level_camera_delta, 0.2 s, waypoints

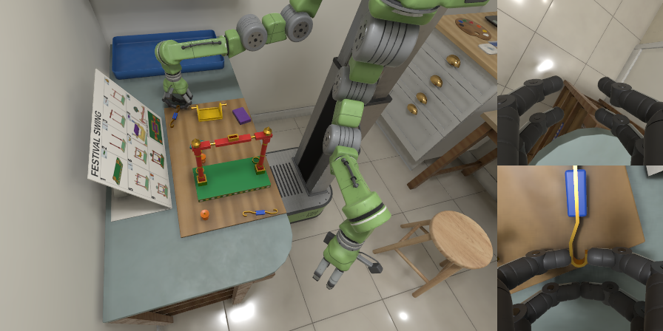R -241 803 818, 0 100 0, -99 0 13, 11, tips 18 -14 131, 18 13 131, -18 6 130, -18 -6 130. L 274 722 125, -6 94 -34, -68 -28 -68, 34, tips 18 25 147, 18 -25 147, -18 -25 146, -18 25 146. Base. Camera 813, 6 84 54, 100 -8 0

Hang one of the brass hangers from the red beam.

R499475492500500500489t500503498i500494497m500497498r500503498 L500500500500500500499t500500500i500500500m500500500r500500500 B500500500
